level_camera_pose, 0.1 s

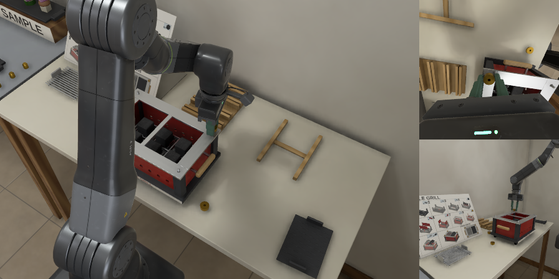R 23 828 709, 0 100 0, -31 0 -95, 25. Base. Camera 984, 1 78 63, 100 -2 0
R506707427500600500469500405025 B500500500

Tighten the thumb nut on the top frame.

R506707427500600500430500429000
